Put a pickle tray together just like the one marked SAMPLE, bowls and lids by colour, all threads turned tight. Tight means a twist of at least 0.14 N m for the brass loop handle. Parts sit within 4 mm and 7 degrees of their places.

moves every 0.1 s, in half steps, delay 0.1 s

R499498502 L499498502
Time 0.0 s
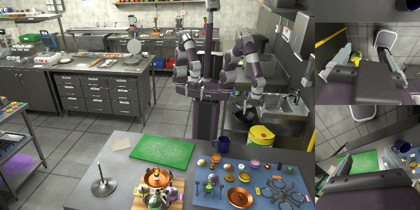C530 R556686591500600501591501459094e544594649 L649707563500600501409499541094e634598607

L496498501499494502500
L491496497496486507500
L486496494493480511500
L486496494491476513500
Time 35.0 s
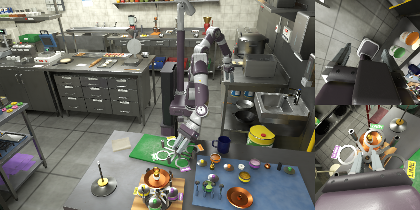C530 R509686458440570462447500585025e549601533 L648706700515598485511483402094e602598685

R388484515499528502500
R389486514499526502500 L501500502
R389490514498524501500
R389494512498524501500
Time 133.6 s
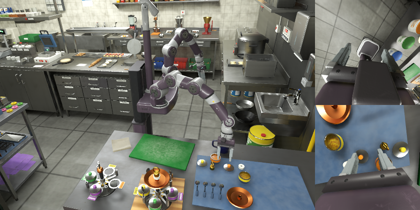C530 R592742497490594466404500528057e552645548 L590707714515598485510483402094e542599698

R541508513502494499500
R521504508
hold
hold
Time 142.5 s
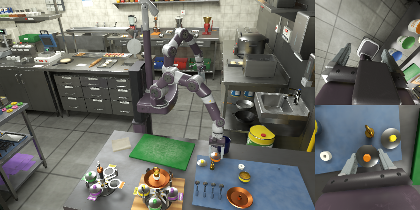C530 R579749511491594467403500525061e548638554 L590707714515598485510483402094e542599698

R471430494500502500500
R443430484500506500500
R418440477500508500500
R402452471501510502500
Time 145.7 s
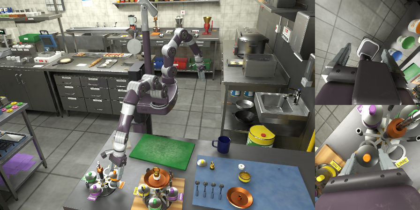C530 R431740468477594475428500569061e464635527 L590706714515598485510483402094e542599698

R501498504500502500500
hold
hold
hold
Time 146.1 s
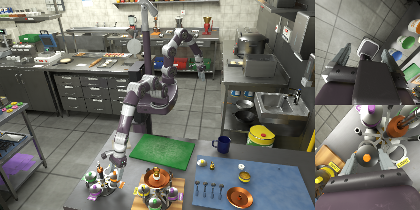C530 R431740468477594476428500570061e464635527 L590706714515598485510483402094e542599698

hold
hold
R503496503
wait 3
R497498497
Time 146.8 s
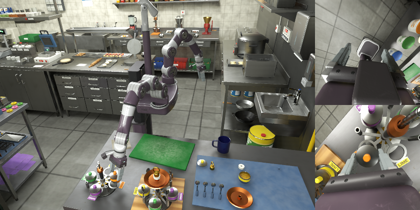C530 R431740468477594476428500570061e464635527 L590706714515598485510483402094e542599698

R491500490
R489504491
R491506492
R494504495
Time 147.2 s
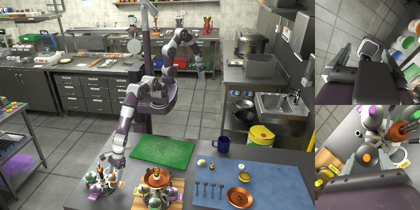C530 R429741466477594476428500570061e463638526 L590706714515598485510483402094e542599698

R498504499
R501508502
R501512502
R500514500
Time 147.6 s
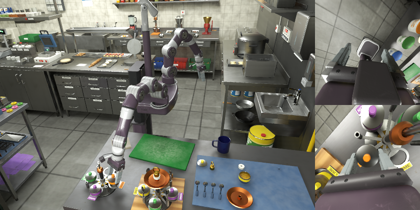C530 R428744466477594476428500570061e463640525 L590706714515598485510483402094e542599698

R501514502
R503514503
R501510502
R501506502
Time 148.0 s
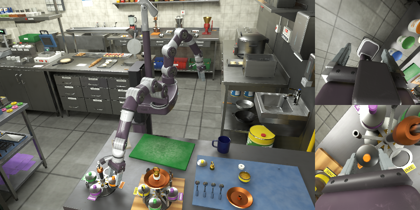C530 R428747466477594476428500570061e462643524 L590706714515598485510483402094e542599698

R501504502500500500511
hold
hold
hold
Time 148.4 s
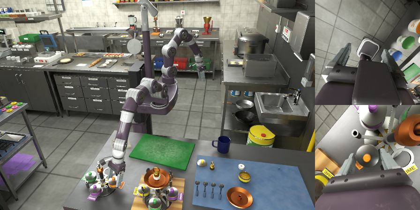C530 R428748466477594476428500570072e462644524 L590706714515598485510483402094e542599698

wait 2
R501486502
R503472503
R512462507498498501500
R526454511499498502486
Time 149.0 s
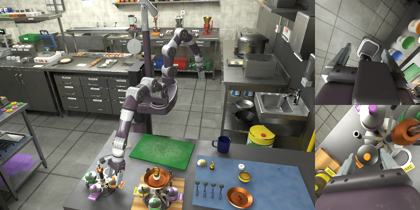C530 R429743466477594475428500569072e463639525 L590706714515598485510483402094e542599698

R545452518
R564452525499500502500
R582462530497500503500
R594472537
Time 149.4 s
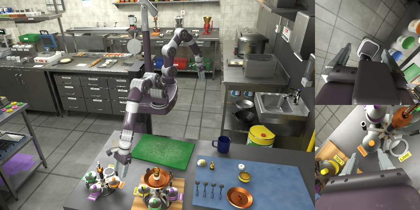C530 R442734470474593473428500569058e472628530 L590706714515598485510484402094e542599698

R601482539498502501500
R604492540497502503500
R604500540497498503500
R604504540497496503500
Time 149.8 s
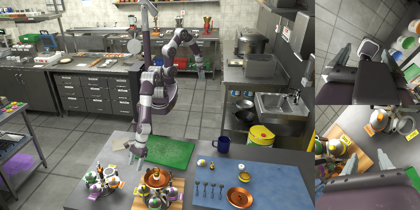C530 R463731478471591470428500569058e486624537 L590706714515598485510484402094e542599697

R604508540497498503500
R604512540497496503500
R601514539497494503500
R601516539497494503500
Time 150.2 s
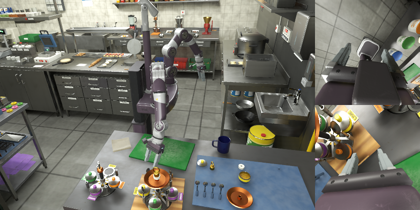C530 R485733486469589466426500567058e499625546 L590706714515598485510484402094e542599697

R601516537496494501500
R603516536496492501500e550520533 Le500498500
R603518538497490503500e550520529
R601518539497488503500e553520524 Le500500500
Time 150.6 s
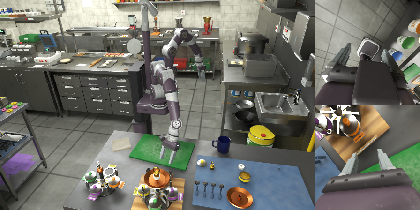C530 R507737493469587462422500563058e510629552 L590707714515598485510484402094e542599698

R601518537495488504500
R603518536496488501500
R603516536496484501500
R603516536496482501500
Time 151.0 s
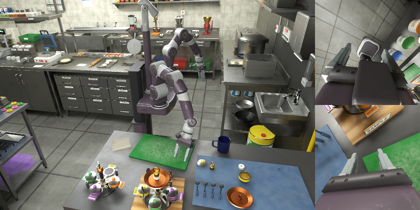C530 R529740501470584455417500555058e522634556 L590707714515598485510483402094e542599698

R603514538496480501500
R603512536496480501500
R591510533498484501500
R578508529498490499500
